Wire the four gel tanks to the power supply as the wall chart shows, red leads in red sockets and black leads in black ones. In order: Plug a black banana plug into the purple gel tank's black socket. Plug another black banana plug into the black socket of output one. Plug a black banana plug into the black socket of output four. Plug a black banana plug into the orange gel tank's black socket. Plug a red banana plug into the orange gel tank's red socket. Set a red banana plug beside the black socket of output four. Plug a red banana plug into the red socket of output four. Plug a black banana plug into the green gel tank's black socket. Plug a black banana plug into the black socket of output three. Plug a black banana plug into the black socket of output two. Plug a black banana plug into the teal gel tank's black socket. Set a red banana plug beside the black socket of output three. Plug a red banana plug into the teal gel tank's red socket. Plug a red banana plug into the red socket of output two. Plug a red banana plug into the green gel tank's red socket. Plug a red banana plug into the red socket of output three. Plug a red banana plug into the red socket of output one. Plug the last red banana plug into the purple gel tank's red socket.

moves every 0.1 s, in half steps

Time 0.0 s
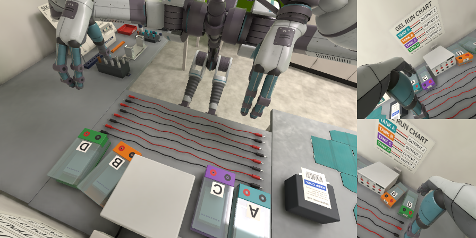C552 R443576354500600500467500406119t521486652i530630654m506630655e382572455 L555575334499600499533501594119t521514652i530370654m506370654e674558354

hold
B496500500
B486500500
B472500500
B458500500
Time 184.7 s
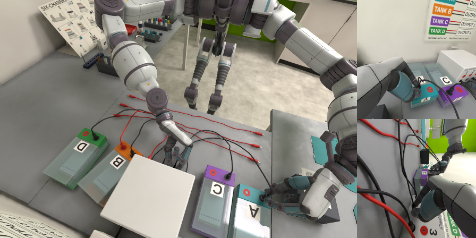C552 R505648309480557421595491470000t522544653i525569655m509555578e432574445 L580631281444581518533502595000t522454653i524428654m509445579e677602393

R497502492
hold
hold
R495502491 L498512499
R496502489
R496502489 L498514499
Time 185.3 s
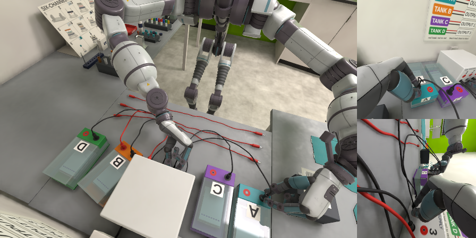C552 R504647308480557421595491470000t522544653i525569655m509555578e432574444 L580631281444581518532502595000t522454653i524428654m509445579e677602393

hold
L500512500
hold
L498508499
hold
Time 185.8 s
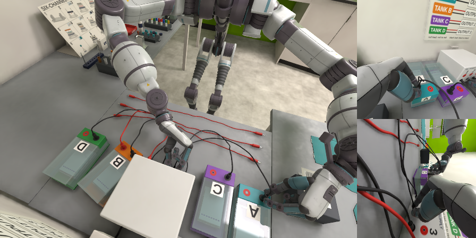C552 R504648308480557421595491469000t522544653i525569655m509555578e432574444 L580632281444581518533501595000t522454653i524428654m509445579e677602393

hold
R496502494
hold
R497502492 Lt500487496i502514495
hold
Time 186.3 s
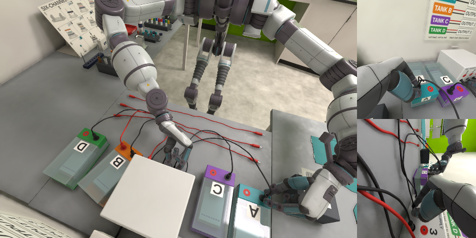C552 R504648308480557421595491470000t522544653i525569655m509555578e432574444 L580632281444581518533501595000t522454653i524428654m509445579e677602393

R495502491
hold
hold
R498502499t501512496i501489496 L498504499t501490497i502511497
R501502503t500504499i500496499 L498500499t500497499i500504499
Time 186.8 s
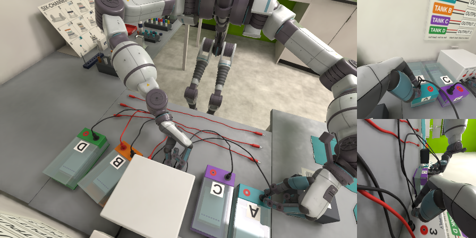C552 R504648308480557421595491469000t522544653i525569655m509555578e432573444 L580632281445581518533501595000t522454653i524428654m509445579e677602393

R501504503500502500500t500499500i501500500 L496500498t500501500i500499500
R501506503500504500500i501500500 L496500500
R501508503500504500500t501499500i500500499 L495500502i500499500
R502510501500504500500i500500499 L495500502501500498500t501500500i500499500
Rt501498500i499502500
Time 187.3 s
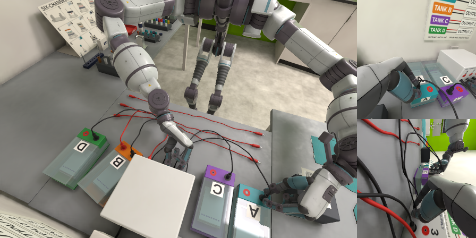C552 R505649308477557421594491467002t521541653i525572655m509555578e432576445 L579632281445582518533501595001t521456653i524426655m509445579e677602393

R500502500i500502500
Li500501499
hold
Rt500501500m500500502
Rt500503500i499500500m500499515 Lt500494498i500503499m499501514
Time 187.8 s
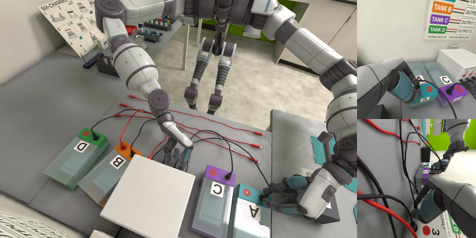C552 R504649308477557421594491466004t522540653i525574655m509555580e432576445 L579632281445582518533500595001t522457653i524426654m509445580e677602392

Rt500506500i499497501 Lt501483494i502514495m500501510
Rt500506500 Lt502481494i503515495m500500502
Rt500501500i500497500 Lt502484495i502514496m500500496
Rt501514495i503486494m500500498 Lm500500496
Rt503528488i505472487m500499496 Lm500500496
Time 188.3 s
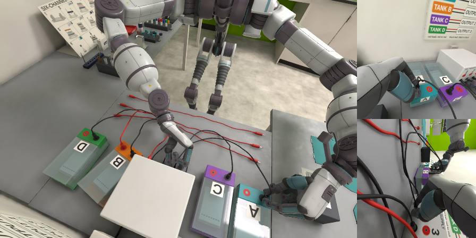C552 R504649308477557421594491466000t522544653i525571655m509554592e432576445 L579632281445582518533500595000t521454652i524427654m509446584e677602392

Rt505539482i507463481
Ri505464481m500500496 L500502500m500500496
R502500496m500500496 L500506500t503485495m500499497
R500498491t507535484m500500496 L498514499
R496498485m500500496 L498520499t503483494i503516494
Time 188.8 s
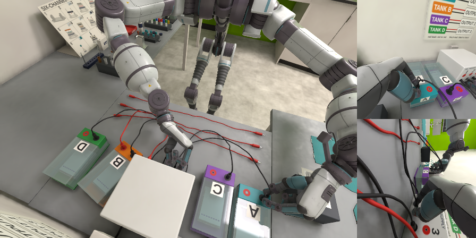C552 R504649308477557421594491466000t520546652i526571655m509554585e432576444 L579632281445582518532501595000t521454652i524427654m509445579e677602393

R494500480 L498528499t503479492i503519492m500499499
R492500474i506464481m500500496 L498536499t503476490i504523490
R489500471500500500500 L496540498t504472489i505526489
R488500468t505536483m500501497 L496544498t504469486i506529487
Lt504466484i506532485
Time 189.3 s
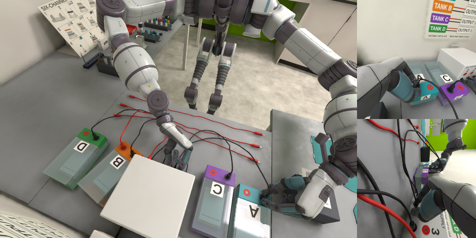C552 R504649307478558422594491467000t524544653i525570654m509555580e433575443 L579635281444581517532502595000t523453652i524427653m509444579e677604393

hold
Rm500501499
hold
hold
R489502475
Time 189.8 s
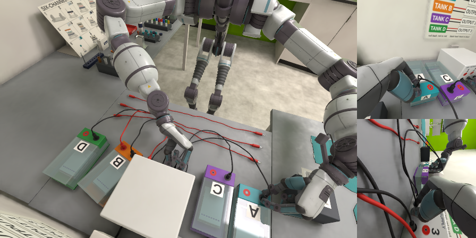C552 R504649306478558422594491467000t525544653i525570654m509556579e434575443 L579635281444581517532502595000t523453652i525427654m509444579e677604393

hold
L493532497
R488502473 L493538497
R487502470 L492540498
hold
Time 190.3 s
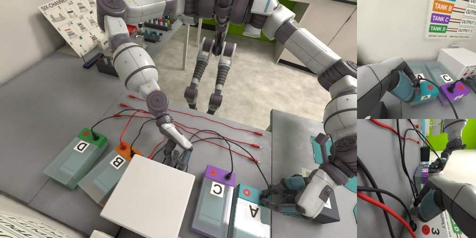C552 R504649306478558422594491467000t527544653i525569654m509556579e434575442 L579635281444581517532502595000t523452652i525427654m509444579e677604393

L493540497
hold
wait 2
R487502472 L492546498e498504499
R486502469 L492550498
hold
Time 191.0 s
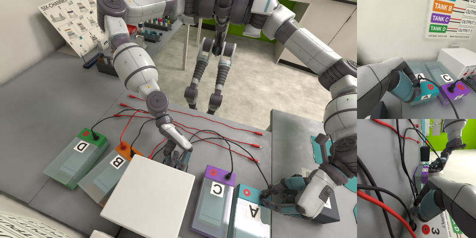C552 R504649306478558422594491467000t528544653i525569654m509556579e434575442 L580635281444581517532502595000t524452652i525427654m509444579e677604393

hold
hold
hold
R487502472 L490550498
R486502469
R486502469
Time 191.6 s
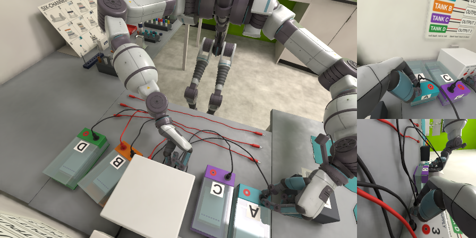C552 R504649304478558421594491467000t530545653i525568653m509556579e435575441 L580635281444581517532502595000t525452652i525427654m509444579e677604393

hold
L490550498
hold
hold
R485500471
R484500468
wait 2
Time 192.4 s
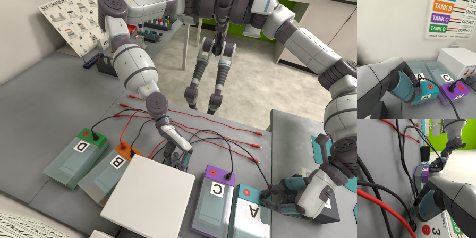C552 R504649304479558421594491468000t530544653i525567653m509556579e435575441 L580635281444581517532502595000t525452652i525427654m509444579e677604393

R481500469
R482500472t497529488i504476489 L490548498t501475489i504526489
R489500482t498510497i501491497 L494532499t500491497i501509497
R495502491t499500500i499500500 L494514499t499500500i498500500
R499502497t499500500i500501500 L493502501t497501500i494500499
R501500503t500501499 L497496501
